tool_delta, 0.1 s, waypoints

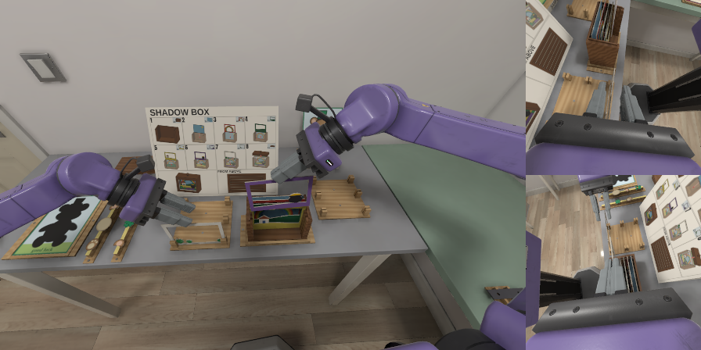R 34 303 301, -72 70 -4, -6 0 100, 1. L -181 404 269, 74 68 4, 5 0 -100, 28. Base. Camera 561, 0 71 71, 100 0 0

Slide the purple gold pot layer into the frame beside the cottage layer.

R496500504500500500499 L492500507500501500500 B500500500
